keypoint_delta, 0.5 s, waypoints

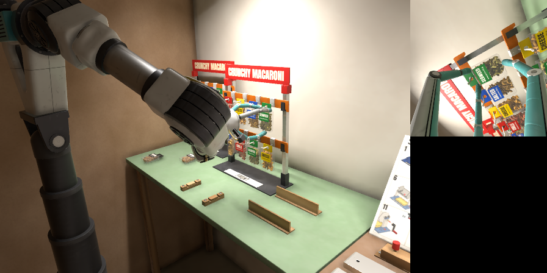R 194 278 1039, 82 2 57, -50 51 70, 72, tips 0 -27 199, 61 36 200, -25 14 200. Base. Camera 572, -2 32 95, 100 6 0

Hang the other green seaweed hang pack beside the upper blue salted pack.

R507511506491493508510478490t500505499i491495501m506497499 B500500500
